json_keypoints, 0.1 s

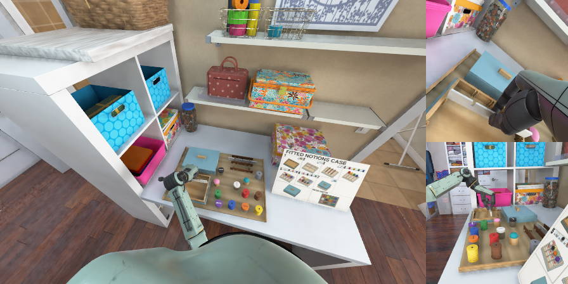R 408 407 78, 10 -3 -99, 96 25 9, 0, tips 19 47 149, 22 66 150, 8 52 84, -13 49 75. Base. Head 33 46. Camera 98 44 877, 59 37 -72, 54 -84 0
{"arm": {"points": [395.4, 410.1, 197.4, 397.9, 404.6, 77.2, 417.2, 409.5, 79.0], "thumb": [19.4, 46.9, 148.6], "index": [21.8, 66.3, 150.3], "middle": [8.0, 52.5, 84.3], "ring": [-13.5, 49.4, 74.8]}, "base": [0.0, 0.0, 0.000], "head": [0.568, 0.801]}

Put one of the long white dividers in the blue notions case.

{"arm": {"points": [394.8, 407.7, 194.4, 396.8, 404.4, 74.0, 416.6, 409.5, 76.0], "thumb": [20.2, 50.9, 147.5], "index": [22.6, 62.2, 149.0], "middle": [7.9, 52.5, 84.2]}, "base": [0.2, 0.0, 0.000]}
